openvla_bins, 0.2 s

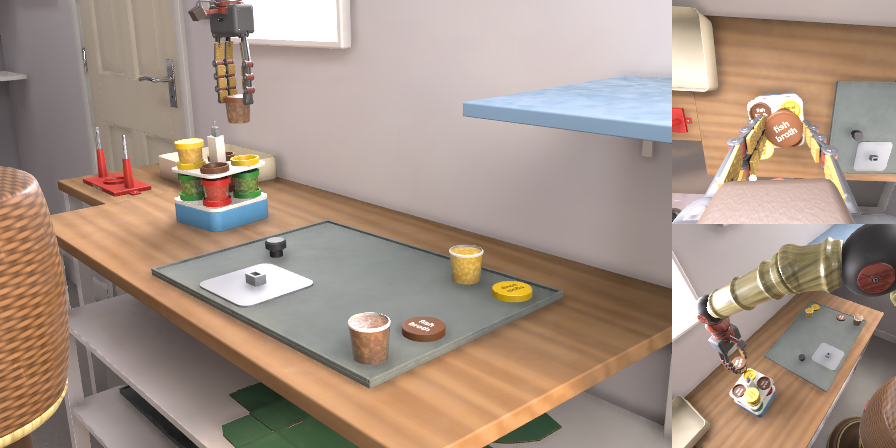R -205 -271 1597, 4 96 28, 69 18 -70, 57. Base. Camera 1259, -4 -96 -29

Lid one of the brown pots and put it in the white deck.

111 126 149 129 126 127 94 128 128 128
